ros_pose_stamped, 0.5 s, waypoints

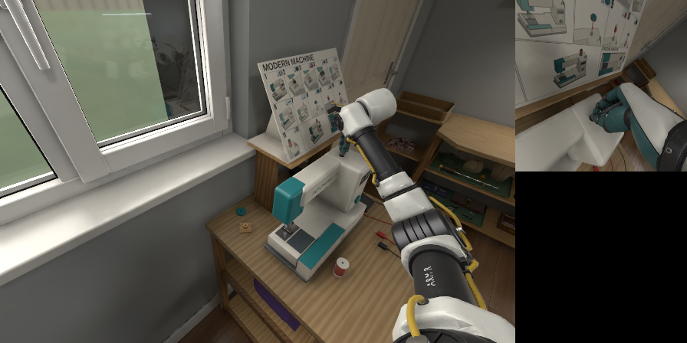R 485 -661 1022, 6 -2 -100, 67 -74 6, 0, tips 16 41 124, 24 53 125, 6 49 125, -10 40 64, -22 39 58. Base. Head -33 34. Camera 100 -54 1415, 66 -45 -61, -54 -84 3
pose: {position: {x: 0.4855, y: -0.6613, z: 1.0216}, orientation: {x: 0.932, y: 0.361, z: 0.023, w: 0.021}}
gripper: {position: 0.0000}
thumb: {thumb_x: 0.0157, thumb_y: 0.0407, thumb_z: 0.1242}
index: {index_x: 0.0240, index_y: 0.0527, index_z: 0.1251}
middle: {middle_x: 0.0065, middle_y: 0.0490, middle_z: 0.1248}
ring: {ring_x: -0.0096, ring_y: 0.0402, ring_z: 0.0639}
little: {little_x: -0.0217, little_y: 0.0393, little_z: 0.0579}
base: {forward: 0.0000, left: 0.0000, turn_left: 0.000}
head: {pan: -0.574, tilt: 0.593}

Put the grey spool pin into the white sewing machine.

pose: {position: {x: 0.4850, y: -0.6615, z: 1.0167}, orientation: {x: 0.932, y: 0.361, z: 0.024, w: 0.021}}
thumb: {thumb_x: 0.0155, thumb_y: 0.0424, thumb_z: 0.1238}
index: {index_x: 0.0237, index_y: 0.0522, index_z: 0.1250}
middle: {middle_x: 0.0065, middle_y: 0.0487, middle_z: 0.1248}
ring: {ring_x: -0.0097, ring_y: 0.0403, ring_z: 0.0643}
little: {little_x: -0.0215, little_y: 0.0393, little_z: 0.0584}
base: {forward: 0.0001, left: 0.0000, turn_left: 0.000}
head: {pan: -0.572, tilt: 0.593}
